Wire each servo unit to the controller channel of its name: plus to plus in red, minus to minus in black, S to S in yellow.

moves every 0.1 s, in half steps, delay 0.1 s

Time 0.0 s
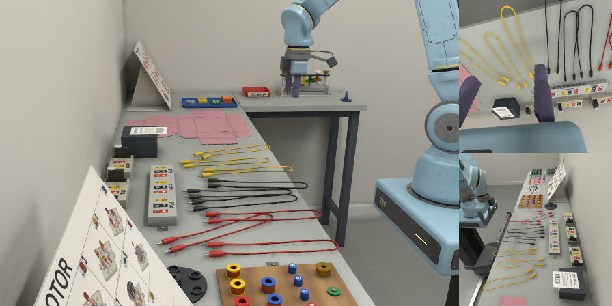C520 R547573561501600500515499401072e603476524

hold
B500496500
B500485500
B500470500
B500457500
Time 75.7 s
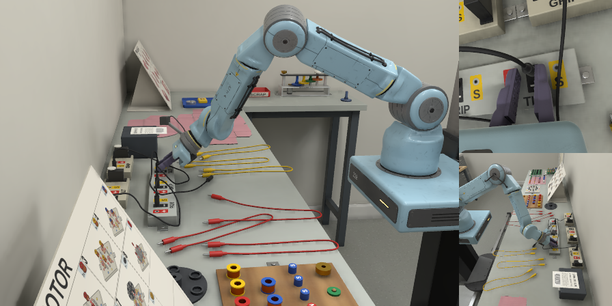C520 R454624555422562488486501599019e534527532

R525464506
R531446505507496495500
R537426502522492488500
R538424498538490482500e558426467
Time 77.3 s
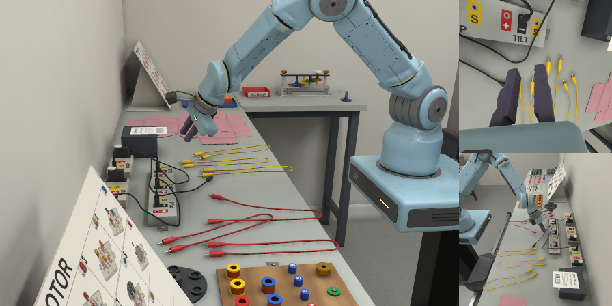C520 R472599553448582524455450574018e555505514

R510496496515494490500
R515504492515490477500
R524516484516484461500
R530522483518480449500
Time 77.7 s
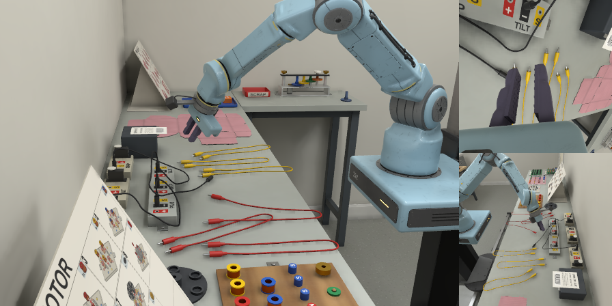C520 R475599551458586529443450565018e556510502

R532530487519476438500
R533546489521474428500
R530560495523472424500
R524572498518476434500e449576510
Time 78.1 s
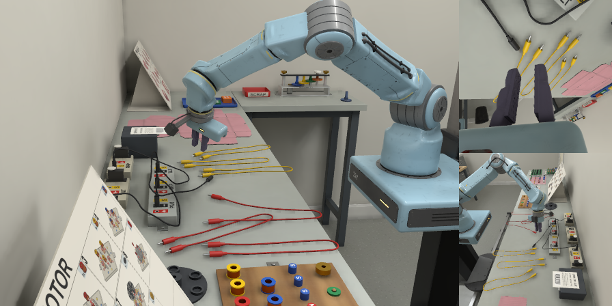C520 R482607548495592539414476545019e551523494

R517572503513484451500
R509554505506492475500
R504532501
R502512502
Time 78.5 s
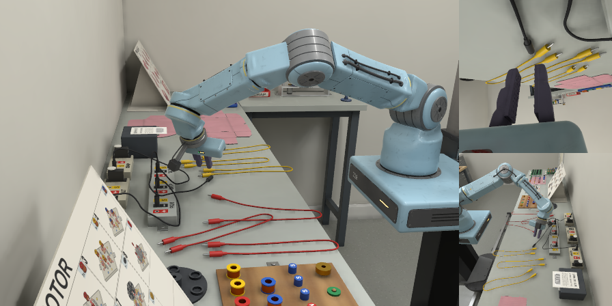C520 R485619549518587547406500535018e543537496

hold
hold
hold
R510524523500502500500
R519548544500504500500
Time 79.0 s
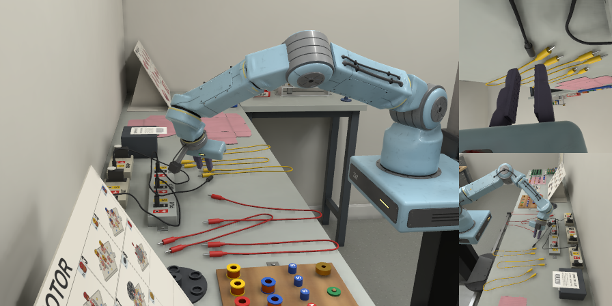C520 R485621549517587547406500535019e542538496

R514554536500504500500
R507544517
R503526504
hold
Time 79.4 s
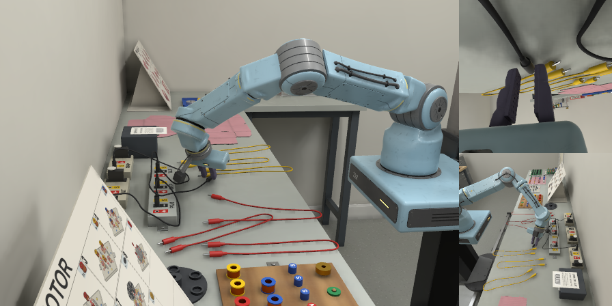C520 R488631556519587547407500537018e539543498

hold
R500500500500500500482
hold
hold
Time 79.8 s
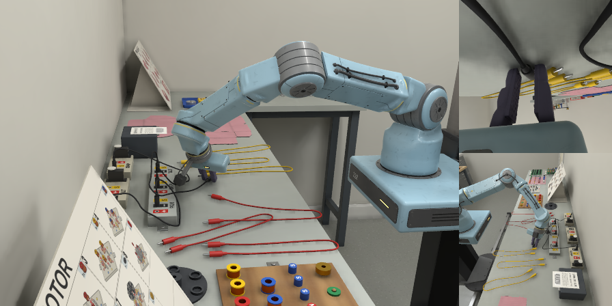C520 R488632556519587546407500537015e539544498

hold
hold
hold
R500488500
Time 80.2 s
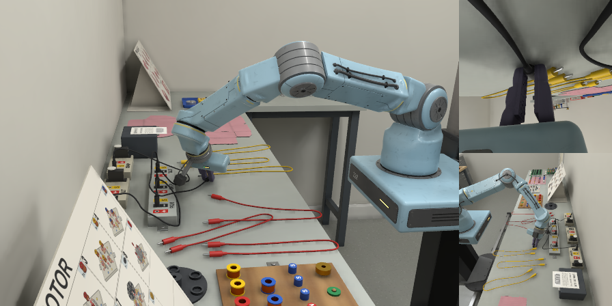C520 R488632556519587546407500537010e539544498

R498472500502494500500
R492452499504468501500
R487440496510440500500
R483436493514418502500
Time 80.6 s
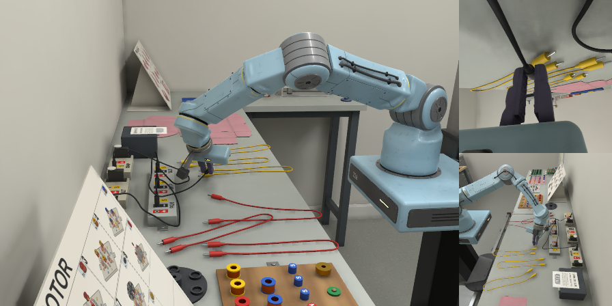C520 R487625556510586551402499522010e541539497

R478444489514408502500
R476452486514406502500
R473454482516404502500
R472456478516404502500
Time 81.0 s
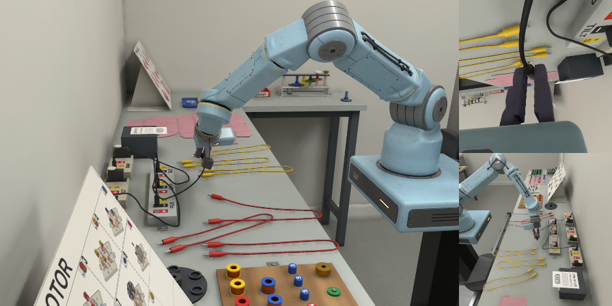C520 R482613553472580553411499455010e551524494

R470460476514404502500
R470464476515404504500
R474468474515406504500
R473472470514406502500
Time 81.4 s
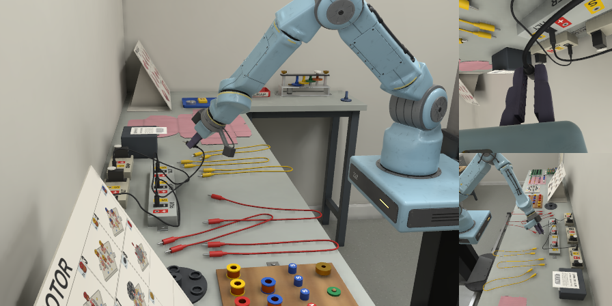C520 R476605548440574530463507407010e556508505

R473474472512410502500e495458614
R478478475512418502500e494472604
R482484476512428500500e492484592
R482486478512434500500
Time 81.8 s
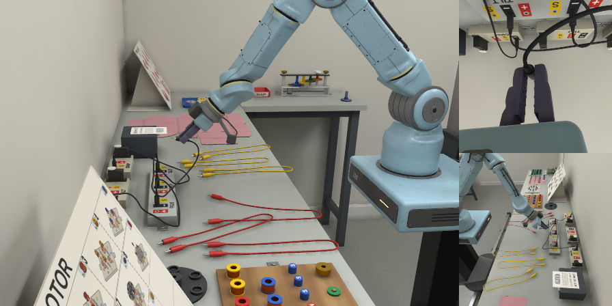C520 R472600542431573498519516403010e556499528

R479486479523432503500
R477486479535428507500
R472488476552428512500
R470490478564438519500
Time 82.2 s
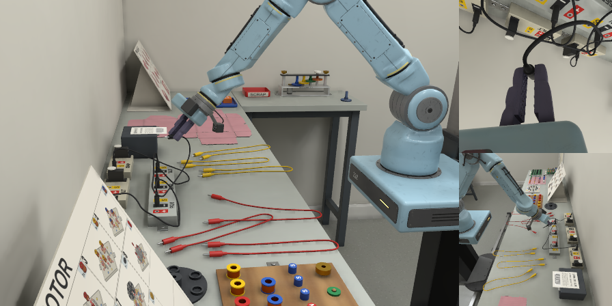C520 R467597536438574475568535436010e554498540

R470490474570442524500e499514429
R468490477571446525500e500518421
R468494477571446525500e497524417
R468496477571444525500e496534410
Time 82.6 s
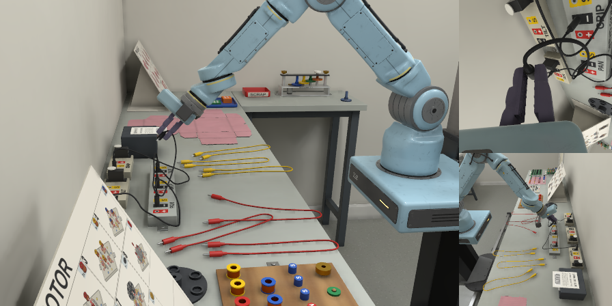C520 R460595531434574485575566496010e553501528

R465498473573444525500
R463500471573442527500
R463504469573444525500
R463508469573442525500
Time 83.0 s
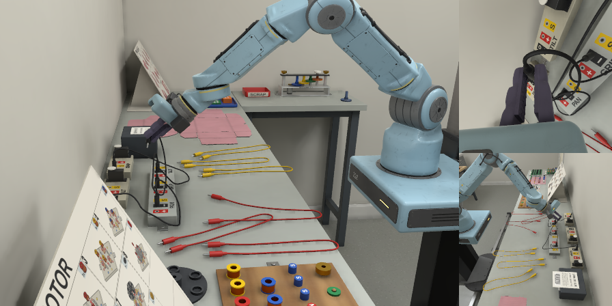C520 R453595525425566493549562561010e553511508

R462514465573442527500
R460520466573442527500
R460534462566448524500
R458552462558454519500e484626450
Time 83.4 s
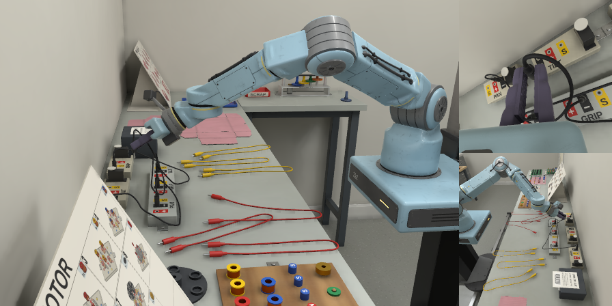C520 R444598518417555491504523597010e551530489

R465566469536470513500e483612470
R475572480515488506500e482584491
R486556490e486552500
R493538497
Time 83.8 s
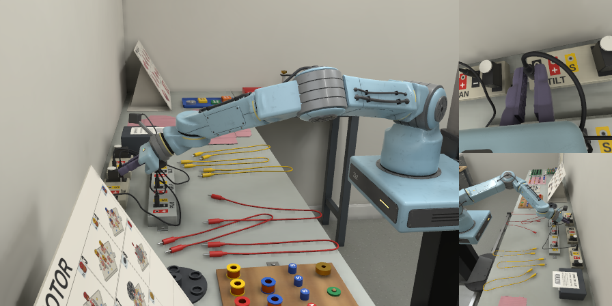C520 R438610512415550487485500599010e547553482

R500518500
R500508500
hold
R500500500
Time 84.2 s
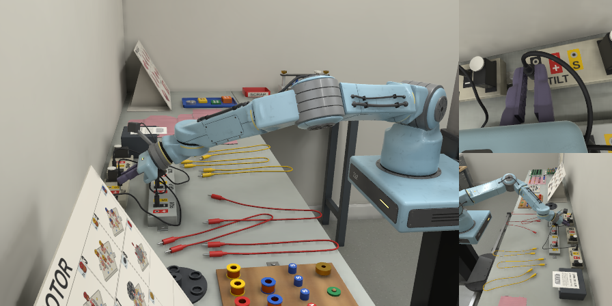C520 R437616512415550488486500599010e547558482

hold
R492504499
R479514497
R471518496
R473514496
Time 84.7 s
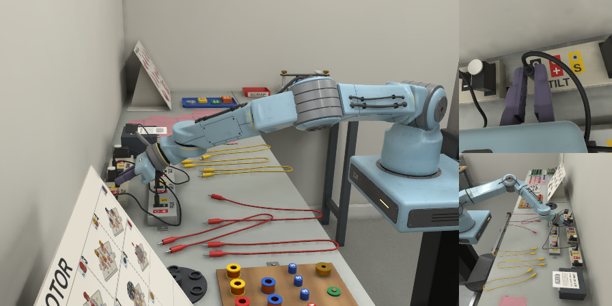C520 R435617511415550488486500599010e545559483

R477508497
R483504497
R490504498
R496506501
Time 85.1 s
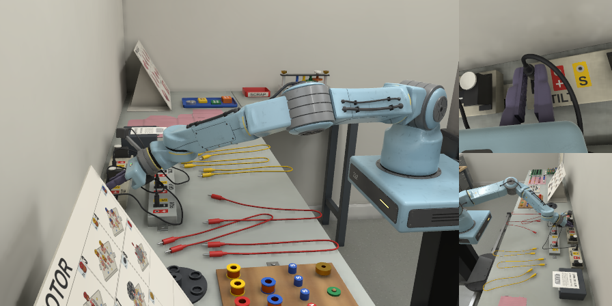C520 R430619510415550488486500599010e542562486

R498512500
R500520500
R500528498
R500536498
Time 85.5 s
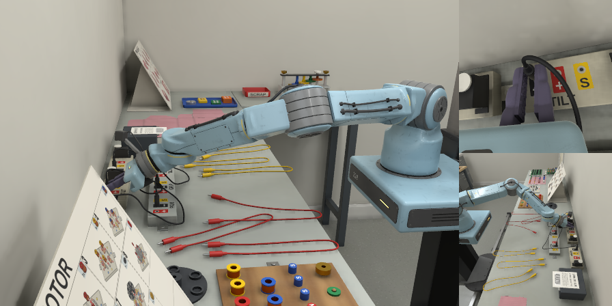C520 R430621511414550488486500599010e542564487

R500532500
hold
R500518500
R500510500
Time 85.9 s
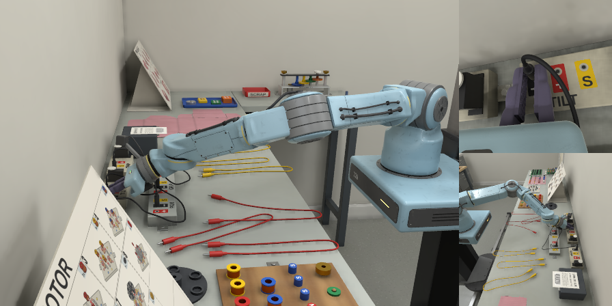C520 R429624511414549488486500599010e542567487

R500508500
hold
hold
R500506500500500498510
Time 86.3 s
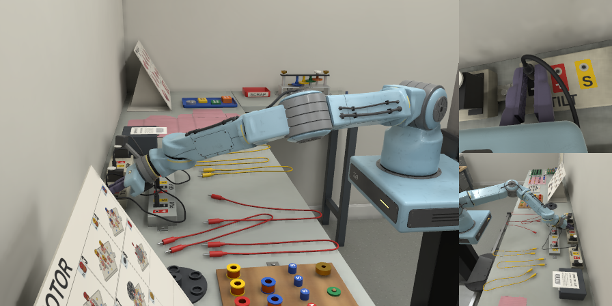C520 R429624511414550488486500599010e542566487

R500506500500500498508
R500504498
hold
R502500498
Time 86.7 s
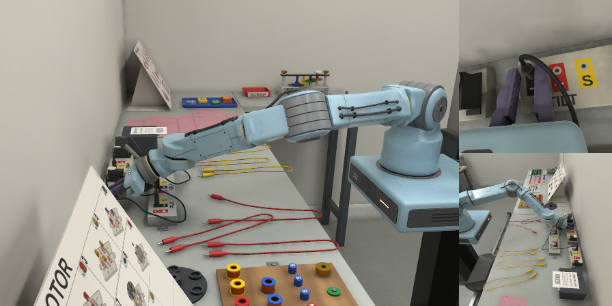C520 R429624511414550488486500599018e542566487

R506496499
R512488502
R523474505
R531460505
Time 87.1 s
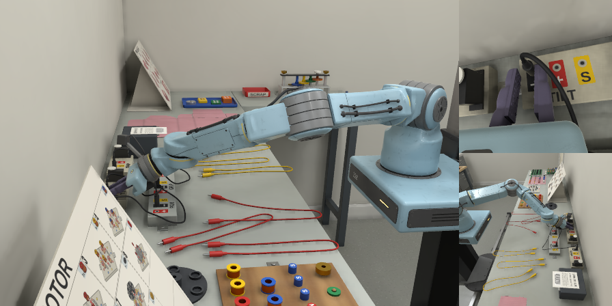C520 R431623511415551488486500599018e542565486

R536440500
R541424492491504497500
R550422482468520489500
R557432475444536478500
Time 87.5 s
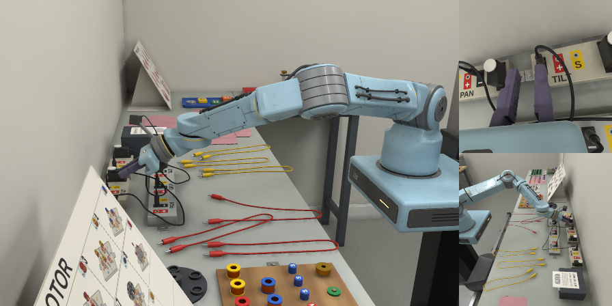C520 R440609510415551487489506599018e548552482

R558446467431544472500
R553460463424548469500
R551472462422548468500e524390563
R551478462424546469500e518412566
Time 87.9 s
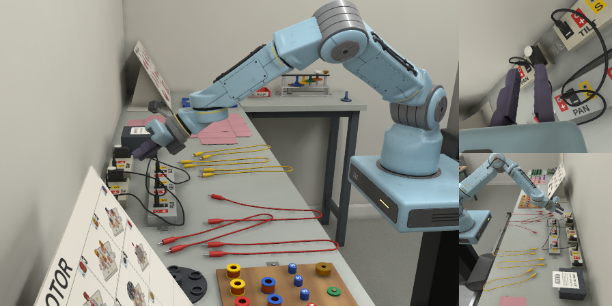C520 R452598503422561485527554580018e556523489

R550486458424548469500e515424571
R548490460426550469500
R547496460432554466500
R548504458436558463500
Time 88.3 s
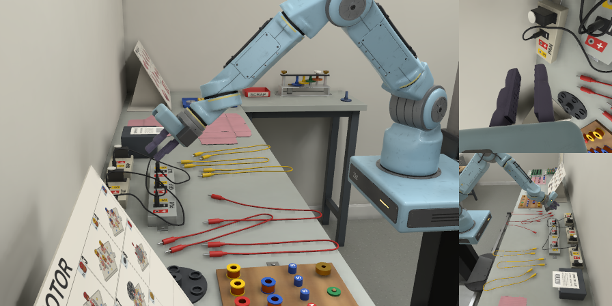C520 R463595494430568477563574526018e559507503

R548512456437560461500
R548520456441560459500
R548526454439562459500
R545536453441560461500
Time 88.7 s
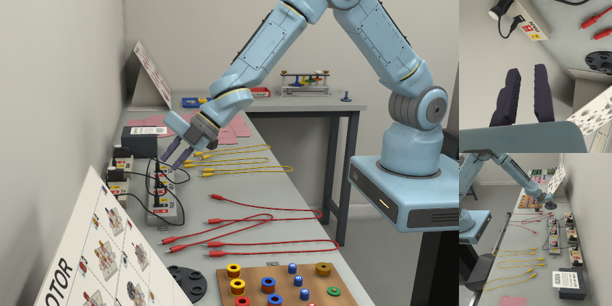C520 R474598484440576474578548461018e558501515

R543554451441558461500
R536568456446554464500
R523576466466534477500
R512572476486512490500
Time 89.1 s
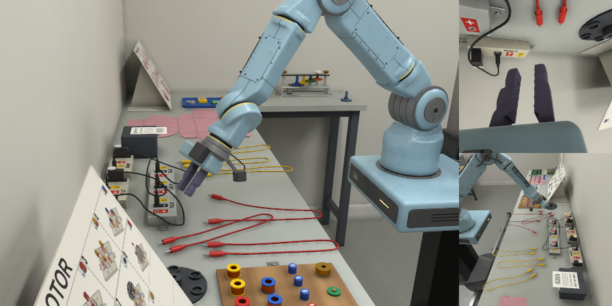C520 R482610474449578465560504420018e554504517

R504552487497502496500
R499528496
R500512500
hold
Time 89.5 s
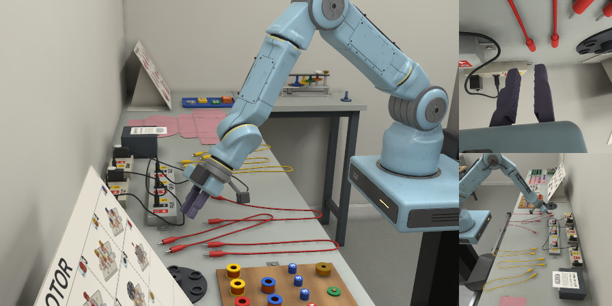C520 R483620472450579465558500418018e549512513

hold
hold
hold
R482516487500502500500
R464532475
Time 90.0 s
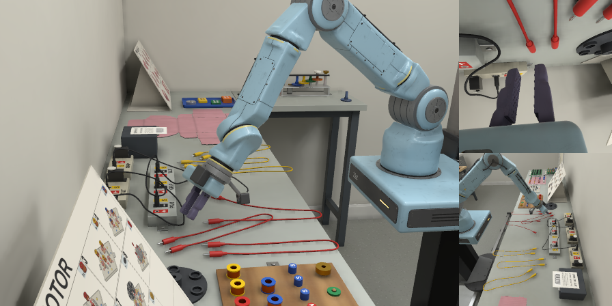C520 R483620472450579465558500418018e549512512

R462540474
R471534480500502500500
R484532486
R493530493
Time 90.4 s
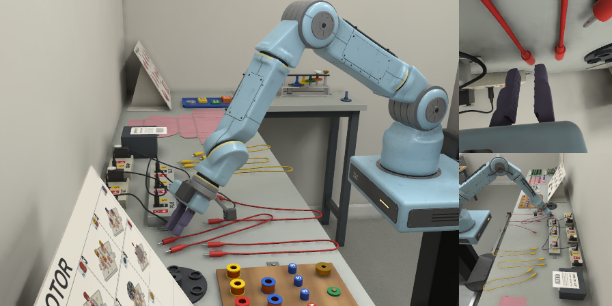C520 R475628467449579465557500418018e544521509

R498518500
hold
hold
R500500500500500500482
hold
